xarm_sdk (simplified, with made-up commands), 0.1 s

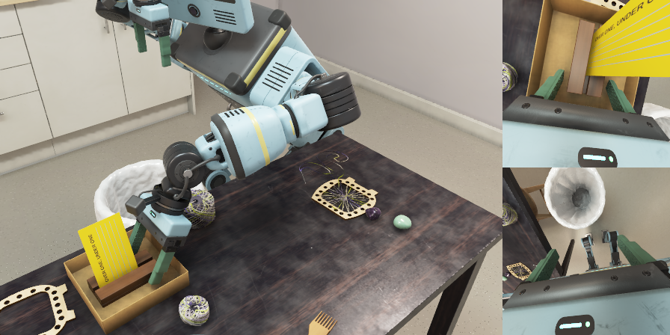R 428 62 258, 0 0 -100, 0 -100 0, 110. L 685 443 21, 51 1 -86, 2 -100 0, 79. Camera 891 1022 644, -51 -64 -57, -78 62 0
right.set_servo_cartesian([427.6, 62.3, 257.7, -180.0, 0.0, 0.0])
right.set_gripper_position(850)
left.set_servo_cartesian([685.3, 443.2, 21.0, 179.9, -30.5, 1.2])
left.set_gripper_position(614)

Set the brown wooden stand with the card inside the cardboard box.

left.set_servo_cartesian([683.8, 443.1, 22.9, 179.9, -30.6, 1.1])
